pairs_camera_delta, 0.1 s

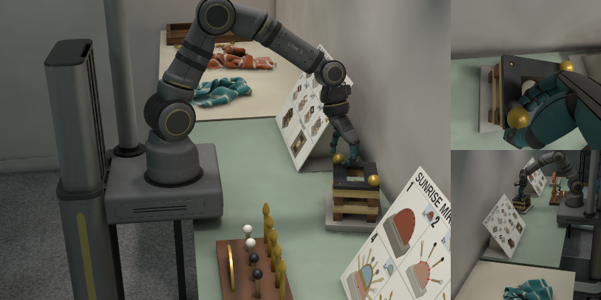R 292 14 1610, -18 75 64, 58 61 -54, 36, tips 13 15 104, 18 64 106, 3 64 105. Base. Camera 836, -3 -91 -42

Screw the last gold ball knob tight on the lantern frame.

position x=-1 y=-1 z=+1 rotation rx=-1.4 ry=-28.0 rz=-13.2 grip=+1 thumb thumb_x=+0 thumb_y=+0 thumb_z=+0 index index_x=+0 index_y=+0 index_z=+0 middle middle_x=+0 middle_y=+0 middle_z=+0 | base forward=+0 left=+0 turn_left=+0.0
